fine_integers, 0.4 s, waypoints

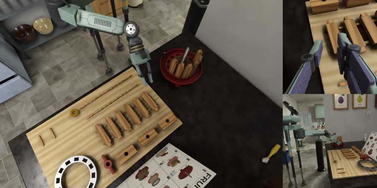R 825 -128 880, 76 -13 -63, -17 -99 0, 25. Base. Camera 1126 -355 1551, -34 22 -91, 53 85 0
82525,-12849,88032,27645,-2314,13094,2517,0,0,0

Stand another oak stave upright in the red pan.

82298,-16179,83581,26788,1247,17317,2516,5,-11,3
